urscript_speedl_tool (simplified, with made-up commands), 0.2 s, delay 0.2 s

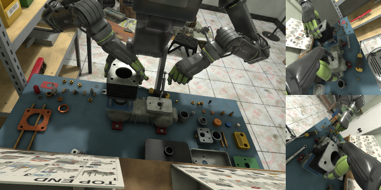R 9 440 464, 4 98 -20, 100 -4 1, 96, tips 17 -6 124, 21 109 120, 4 106 126, -12 106 121, -38 123 86. L 231 480 519, 0 100 0, 95 0 30, 39, tips 15 -10 124, 15 -84 125, 7 -43 74, -10 -40 66, -21 -39 60. Base. Camera 662, 13 74 66, 98 -18 0

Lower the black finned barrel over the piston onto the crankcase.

right: speedl(in_tool([-0.015, -0.019, -0.057, 0.00, 0.00, 0.00]), a=5)
right: rq_move(34)
right: set_thumb([0.000, 0.000, 0.000])
right: set_index([0.000, 0.000, 0.000])
right: set_middle([0.000, 0.000, 0.000])
right: set_ring([0.000, 0.000, 0.000])
right: set_little([0.000, 0.000, 0.000])
left: speedl(in_tool([-0.005, 0.000, 0.002, 0.00, 0.00, 0.00]), a=5)
left: rq_move(151)
left: set_thumb([0.000, 0.000, 0.000])
left: set_index([0.000, 0.000, 0.000])
left: set_middle([0.000, 0.000, 0.000])
left: set_ring([0.000, 0.000, 0.000])
left: set_little([0.000, 0.000, 0.000])
set_base([0.000, 0.001, 0.01])
